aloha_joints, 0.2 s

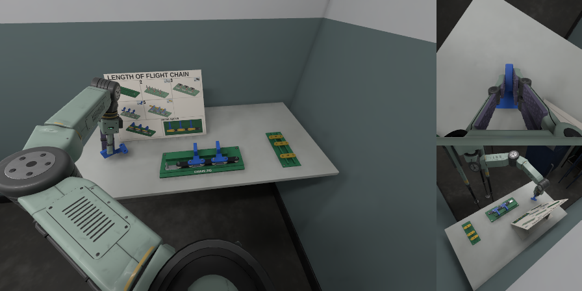R joints -62 101 97 63 96 102 -123, 729 407 56, -22 31 -92, 82 58 0, 13. Torso joints 618. Base. Camera 237 -7 530, 70 -6 -71, -8 -100 0
[-1.080, 1.763, 1.689, 1.093, 1.673, 1.782, -2.154, 0.11, 0.618, 0.000, 0.000, 0.000]

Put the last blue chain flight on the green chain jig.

[-1.156, 1.782, 1.635, 1.234, 1.640, 1.750, -2.074, 0.00, 0.618, 0.000, 0.000, 0.000]
